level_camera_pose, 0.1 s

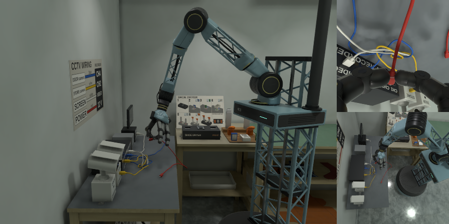R -88 475 1455, -28 89 -36, 70 -7 -71, 6, tips 0 -16 158, 30 94 176, 0 13 160, -30 95 176. Camera 611, 0 21 98, 100 -1 0
R478619614472589464570493429006t500500500i500500500m500500500r500500500

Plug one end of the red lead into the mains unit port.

R476618626466589470556494417000t500513493m500480488
